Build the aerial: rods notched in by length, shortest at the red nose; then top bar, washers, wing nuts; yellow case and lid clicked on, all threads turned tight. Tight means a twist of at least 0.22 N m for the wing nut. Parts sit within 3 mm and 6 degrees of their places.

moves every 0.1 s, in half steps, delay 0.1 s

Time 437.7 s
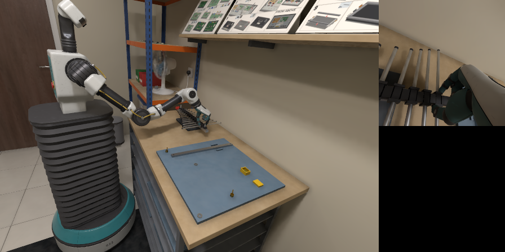C525 R532617509501600500599499512016t515524624i515566625m507545563r490543556l478542550e439600474

hold
hold
Rt501511498i501490498
Rt500505499i500495499
Rt500499500i501500500
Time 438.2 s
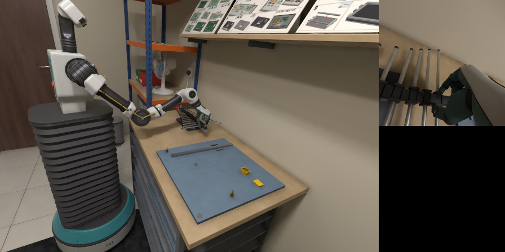C525 R531617509501600500599499512016t515524624i515566625m507545563r490543556l478542550e439600474

Rt500497500i500502500
Rt500496500i500504500
Rt500493500i500508500m500499503r500498502l500499502
Rt500496500i500508500m500499507r500499504l500499503
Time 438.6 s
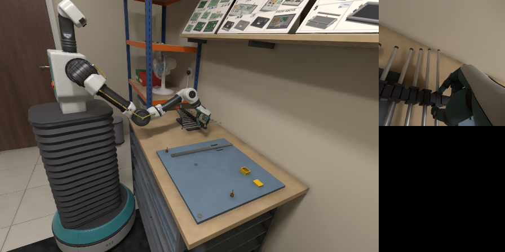C525 R531617508501600500599499512022t515521624i515570625m507545563r490543556l478542551e439600474

Ri500505500m500498507r500498507l501498506
R500500497i500501500m499500506l500499504
R500492497m499500504r500500504l500500502
R500482497r500500502l500500502
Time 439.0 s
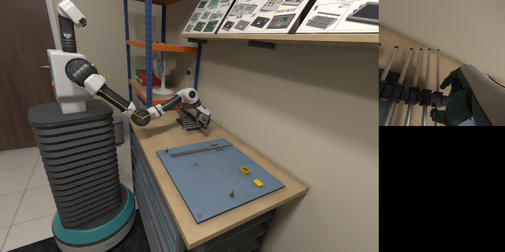C525 R531617509501600500599499512027t515518624i515576625m506543572r490541563l478540556e439600474

R498468496m500500502r500500502
R500456494
R500454494r500500502l500500501
R500464497r500499501
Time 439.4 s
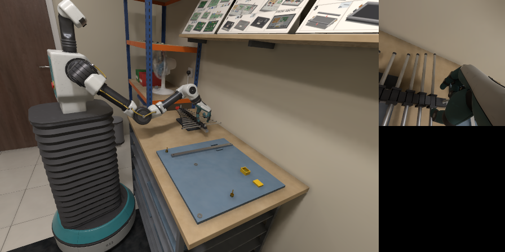C525 R532610508501600501599499512027t515518624i515576625m506543574r490541565l478540558e441598474

R500480497l501500501
hold
hold
Rl500499501
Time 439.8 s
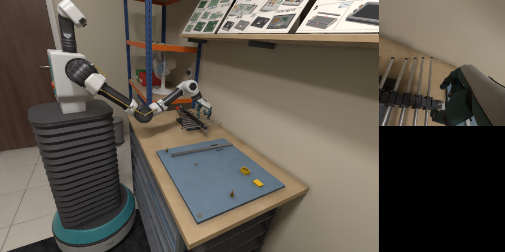C525 R532606508501600500599499512027t515518624i515576625m506543574r490540566l479539559e442596475

Rt500499500i500502500m500500501
Rt500492501i501510501m499501513
Rt500482501i503516501m499512534
Rt500475499i506521500m499542546
Rt501479498i504516499m501555534
Ri505512498m501546515
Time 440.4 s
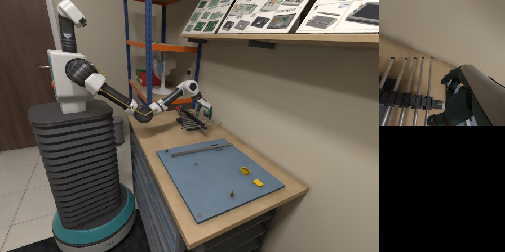C525 R532606508501600500599499512061t515500625i519594627m505558611r490540566l479539560e442596475

Rm501525502
hold
Rt500499500
hold
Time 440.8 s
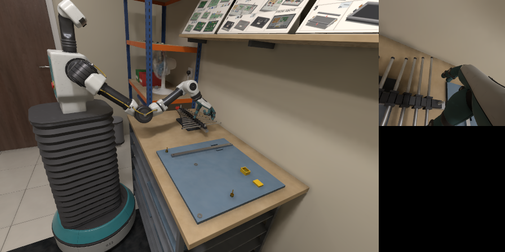C525 R532606508501600500599499512096t516488623i523605624m506605626r490540566l479539560e442596475

R500504489500504500500t500512501i500484501m500489499
R499508475500512500500
R500514459500522500500t500514501i500488500m500489500
R500516450501530499500i500489500m500488501
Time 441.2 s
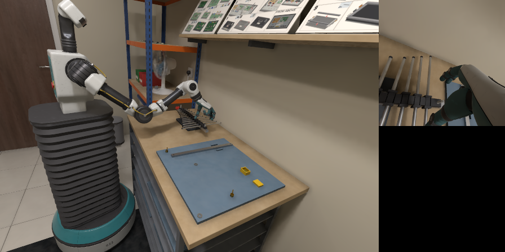C525 R531606507501600500600499509084t515496624i523592625m506597625r490540566l479539560e442597474

R500516445500534500500i500488500m500488500
R500518445500536500500t499503498i500488500m500488500
R500516445500536500500t500509500i500489500m500488500
R500518445500536500500t500511500i500495500m500488500
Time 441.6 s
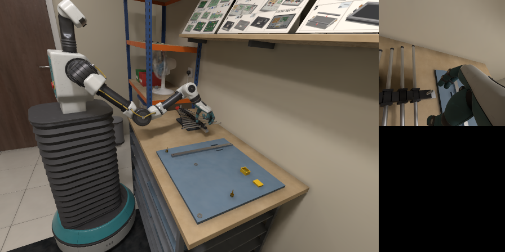C525 R532609497501600500599499486060t515505624i523578625m506582625r490540566l479539560e441599470

R501516443500536500500t500511500i500496500m500495500
R500518445501536501500t500510500i500498500m500496500
R500518445501536501500t500501500i500498500
R500518445499536501500t500504499i500496499m500495499r500501499l500501498
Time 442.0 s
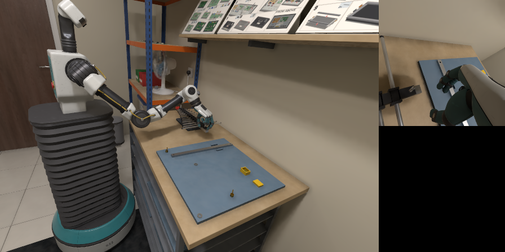C525 R532612486501600501592499462039t515518625i523571625m506572626r490540566l479539560e441600466

R500518445499536501500t500501500i500499500m500499500r500501500l500501500
R500518445500536500500t500506499i500498500m500498499l500500499
R500518445500536500500t500503500i500502500m500502500r500500501l500500501
R500518445500536500500
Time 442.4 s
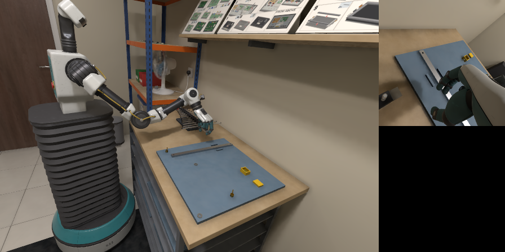C525 R531615476501600500580499440033t515521624i523569625m506569625r490541566l478539559e442600463

R501518446500536500500
R500520445500536500500
R500520448500534500500
R501522449500534500500
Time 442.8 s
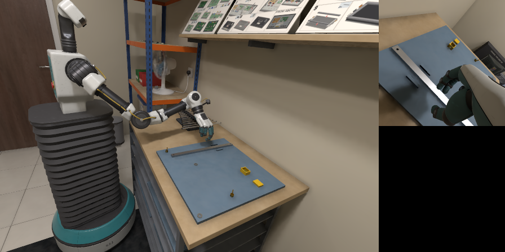C525 R532619465501600500562499422032t515523624i523571625m506571625r490541566l478539560e443598460

R500524456500530503500
R499526466500520503500
R498522479500512500500
hold
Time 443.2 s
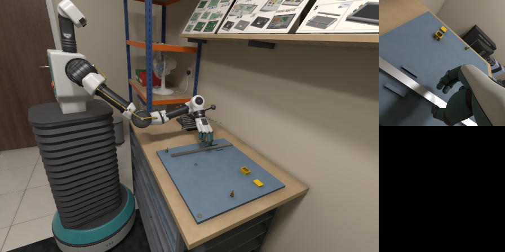C525 R532623457500600500545500411032t515523624i523571625m506571625r490541566l478539560e445596458

hold
R500502497
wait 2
R500506497
R501512496
